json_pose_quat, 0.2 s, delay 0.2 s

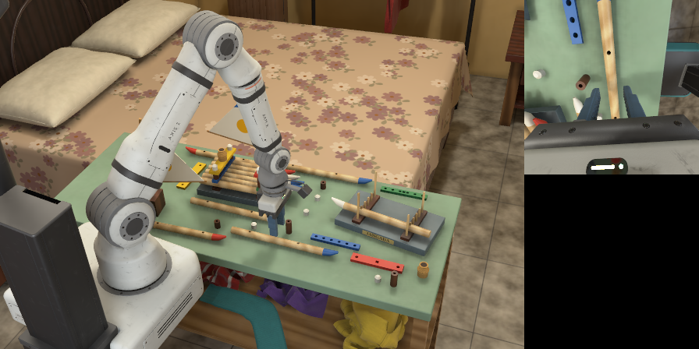R 433 -156 63, 1 -1 -100, -100 -10 -1, 37. Camera -648 -779 1154, 69 42 -59, 48 -87 -6
{"arm": {"position": [0.433, -0.156, 0.063], "rotation": [0.000, 0.741, -0.671, 0.006], "gripper": 0.037}}

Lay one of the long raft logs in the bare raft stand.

{"arm": {"position": [0.433, -0.151, 0.058], "rotation": [-0.001, 0.742, -0.671, 0.004]}}
